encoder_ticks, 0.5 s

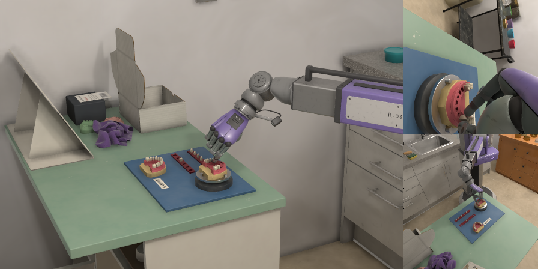R joints 40 91 103 42 -69 -115, 637 -334 77, 44 -31 -84, 55 84 -3, 0, tips 16 37 121, 17 61 121, 6 37 87, -9 32 78, -18 32 70. Torso joints 599. Base. Camera 889 1336 812, -12 -92 -37, -99 14 -2
2498,3081,103,2527,1259,734,0,16,37,121,17,61,121,6,37,87,-9,32,78,-18,32,70,599,0,0,2048

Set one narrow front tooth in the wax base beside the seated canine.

2498,3081,103,2527,1259,734,4,13,31,121,20,63,122,6,36,87,-9,31,78,-18,33,71,599,0,0,2048
